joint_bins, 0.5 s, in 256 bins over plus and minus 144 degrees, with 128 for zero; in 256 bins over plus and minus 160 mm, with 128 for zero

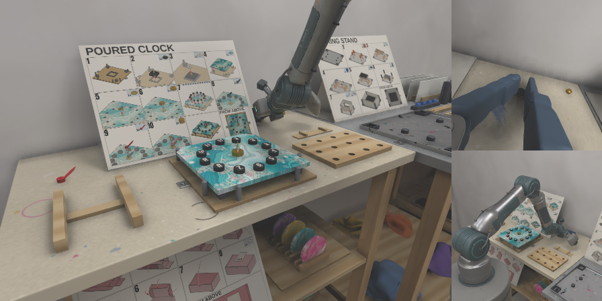R joints 19 62 93 -155 37 -20, 744 -314 8, 70 -51 -50, -53 -84 13, 13. Torso joints 212. Base. Camera 253 497 280, 57 -72 -39, -79 -62 -2

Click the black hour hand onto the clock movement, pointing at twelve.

126 123 133 137 129 124 0 128 128 128 128
